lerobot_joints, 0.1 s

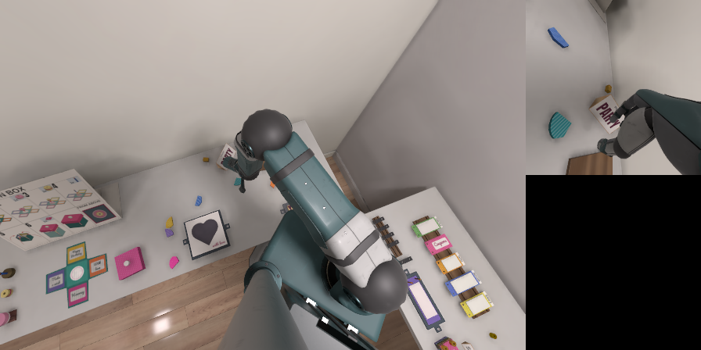R joints -69 67 104 -33 -33, 262 508 97, 36 3 -93, -8 100 0, 22, tips 15 21 124, 15 73 126, 6 44 75. Torso joints 859. Base. Head 31 69. Camera -12 202 984, 31 18 -93, 51 -86 0
{"j1.pos": -68.9, "j2.pos": 66.8, "j3.pos": 104.4, "j4.pos": -33.0, "j5.pos": -33.1, "grip.pos": 23, "thumb_x.pos": 15.1, "thumb_y.pos": 20.9, "thumb_z.pos": 124.1, "index_x.pos": 15.3, "index_y.pos": 72.7, "index_z.pos": 125.5, "middle_x.pos": 6.5, "middle_y.pos": 43.8, "middle_z.pos": 74.6, "t1.pos": 858.7, "forward.pos": 0.0, "left.pos": 0.0, "turn_left.pos": 0.0, "pan.pos": 30.6, "tilt.pos": 68.7}

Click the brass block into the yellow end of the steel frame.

{"j1.pos": -71.8, "j2.pos": 70.1, "j3.pos": 92.5, "j4.pos": -25.2, "j5.pos": -34.4, "grip.pos": 23, "thumb_x.pos": 15.2, "thumb_y.pos": 21.6, "thumb_z.pos": 124.9, "index_x.pos": 15.2, "index_y.pos": 73.0, "index_z.pos": 125.1, "middle_x.pos": 6.6, "middle_y.pos": 43.9, "middle_z.pos": 73.8, "t1.pos": 858.6, "forward.pos": 0.2, "left.pos": 0.0, "turn_left.pos": 0.0, "pan.pos": 30.6, "tilt.pos": 68.7}
